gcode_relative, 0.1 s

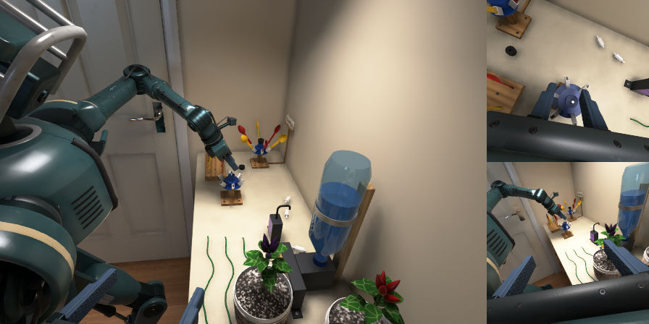R 238 -285 318, 51 83 -24, 85 -52 2, 110. L 508 232 152, 53 2 -85, -1 -100 -3, 39. Base. Camera 277 -488 619, 30 80 -52, 94 -33 4

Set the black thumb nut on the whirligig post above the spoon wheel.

T2 G91 G1 X15.4 Y7.0 Z2.4 A1.3 B-1.1 C6.6 S39.1
